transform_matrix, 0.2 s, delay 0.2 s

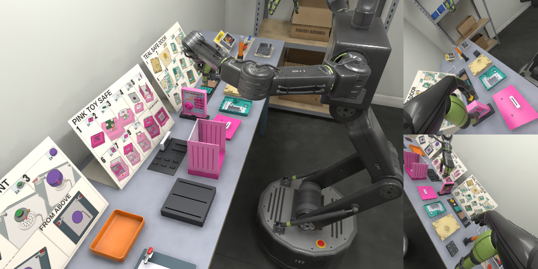R 299 -309 382, 1 0 -100, 92 39 1, 96, tips 15 -12 123, 21 106 124, 4 106 125, -13 107 122, -28 104 102. L 527 110 228, 0 1 -100, 8 100 1, 37, tips 15 -21 125, 24 -73 125, 6 -73 125, -10 -40 66, -21 -39 59. Base. Camera 211 1188 880, 23 -73 -64, -95 -30 -1
right matrix: -0.389 0.921 0.008 0.299 0.921 0.389 0.004 -0.309 0.001 0.009 -1.000 0.382; gripper: 0.096; thumb: 0.015 -0.012 0.123; index: 0.021 0.106 0.124; middle: 0.004 0.106 0.125; ring: -0.013 0.107 0.122; little: -0.028 0.104 0.102
left matrix: -0.997 0.078 -0.001 0.527 0.078 0.997 0.009 0.110 0.002 0.009 -1.000 0.228; gripper: 0.037; thumb: 0.015 -0.021 0.125; index: 0.024 -0.073 0.125; middle: 0.006 -0.073 0.125; ring: -0.010 -0.040 0.066; little: -0.021 -0.039 0.059
base: 0.000 0.000 0.000

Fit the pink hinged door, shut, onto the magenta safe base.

right matrix: -0.389 0.921 0.008 0.301 0.921 0.389 -0.001 -0.305 -0.004 0.007 -1.000 0.383
left matrix: -0.997 0.077 -0.002 0.528 0.077 0.997 0.006 0.114 0.002 0.006 -1.000 0.227; index: 0.024 -0.073 0.126; little: -0.022 -0.040 0.059
base: -0.008 -0.018 -0.027
